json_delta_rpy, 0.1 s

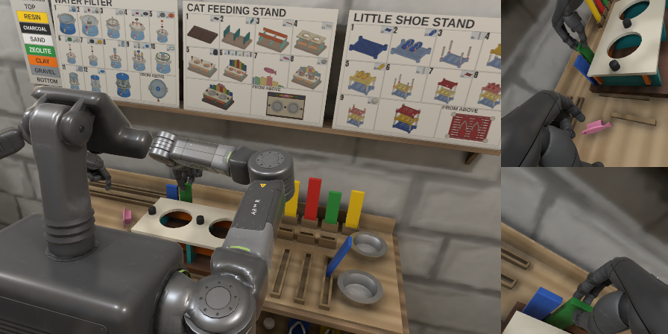R 588 85 939, 12 5 -99, 99 -9 11, 10, tips 14 33 125, 24 57 126, 6 59 125, -10 42 56, -22 42 51. L 460 314 949, 0 -1 -100, -70 72 -1, 41, tips 15 -8 124, 14 -85 125, 6 -43 74, -10 -40 66, -21 -39 60. Base. Camera -284 -342 1510, 86 22 -47, 26 -96 3

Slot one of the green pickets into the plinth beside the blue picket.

{"right": {"position": {"x": 5.6, "y": -16.0, "z": 6.4}, "rotation": {"roll": -1.1, "pitch": -0.4, "yaw": 0.5}, "grip": 0.21, "thumb": {"thumb_x": 1.0, "thumb_y": -5.2, "thumb_z": -1.1}, "index": {"index_x": -1.1, "index_y": 8.4, "index_z": -1.2}, "middle": {"middle_x": 0.0, "middle_y": 6.5, "middle_z": -0.2}, "ring": {"ring_x": -0.2, "ring_y": 0.1, "ring_z": 2.9}, "little": {"little_x": -0.7, "little_y": -0.2, "little_z": 2.7}}, "left": {"position": {"x": 0.0, "y": 0.5, "z": -0.2}}}
